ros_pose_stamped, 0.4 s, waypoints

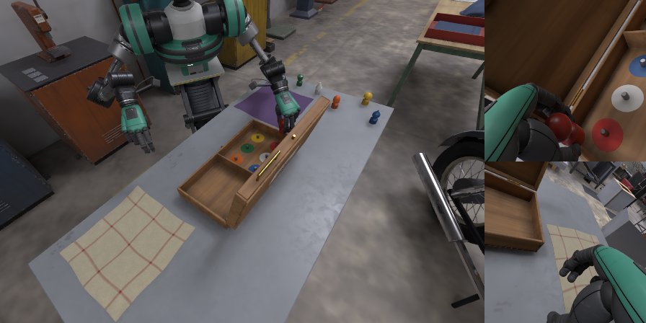R 503 -265 148, 9 1 -100, 100 0 9, 50, tips 15 14 124, 24 80 125, 6 80 125, -10 40 66, -22 39 60. L 558 238 93, 9 1 -100, -99 -7 -9, 24, tips 15 -23 124, 24 -63 125, 5 -61 125, -10 -43 56, -22 -42 51. Base. Camera 1156 -122 681, -63 19 -75, 34 94 -5
right_pose: {position: {x: 0.5031, y: -0.2654, z: 0.1478}, orientation: {x: 0.706, y: 0.706, z: 0.034, w: 0.029}}
right_gripper: {position: 0.0505}
right_thumb: {thumb_x: 0.0151, thumb_y: 0.0142, thumb_z: 0.1242}
right_index: {index_x: 0.0236, index_y: 0.0799, index_z: 0.1252}
right_middle: {middle_x: 0.0062, middle_y: 0.0796, middle_z: 0.1252}
right_ring: {ring_x: -0.0099, ring_y: 0.0403, ring_z: 0.0660}
right_little: {little_x: -0.0215, little_y: 0.0393, little_z: 0.0600}
left_pose: {position: {x: 0.5580, y: 0.2379, z: 0.0928}, orientation: {x: -0.730, y: 0.682, z: -0.028, w: 0.034}}
left_gripper: {position: 0.0242}
left_thumb: {thumb_x: 0.0150, thumb_y: -0.0228, thumb_z: 0.1242}
left_index: {index_x: 0.0235, index_y: -0.0625, index_z: 0.1253}
left_middle: {middle_x: 0.0054, middle_y: -0.0614, middle_z: 0.1249}
left_ring: {ring_x: -0.0100, ring_y: -0.0434, ring_z: 0.0557}
left_little: {little_x: -0.0219, little_y: -0.0420, little_z: 0.0510}
base: {forward: 0.0000, left: 0.0000, turn_left: 0.000}

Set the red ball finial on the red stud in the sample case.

right_pose: {position: {x: 0.5027, y: -0.2653, z: 0.1480}, orientation: {x: 0.706, y: 0.707, z: 0.034, w: 0.029}}
right_gripper: {position: 0.0509}
right_thumb: {thumb_x: 0.0152, thumb_y: 0.0141, thumb_z: 0.1241}
right_index: {index_x: 0.0235, index_y: 0.0799, index_z: 0.1250}
right_middle: {middle_x: 0.0061, middle_y: 0.0799, middle_z: 0.1250}
right_ring: {ring_x: -0.0099, ring_y: 0.0404, ring_z: 0.0660}
right_little: {little_x: -0.0213, little_y: 0.0393, little_z: 0.0601}
left_pose: {position: {x: 0.5688, y: 0.2094, z: 0.0533}, orientation: {x: -0.716, y: 0.697, z: -0.034, w: 0.032}}
left_gripper: {position: 0.0095}
left_thumb: {thumb_x: 0.0162, thumb_y: -0.0385, thumb_z: 0.1204}
left_index: {index_x: 0.0222, index_y: -0.0544, index_z: 0.1229}
left_middle: {middle_x: 0.0054, middle_y: -0.0540, middle_z: 0.1219}
left_ring: {ring_x: -0.0104, ring_y: -0.0430, ring_z: 0.0557}
left_little: {little_x: -0.0212, little_y: -0.0412, little_z: 0.0516}
base: {forward: 0.0000, left: 0.0001, turn_left: 0.000}
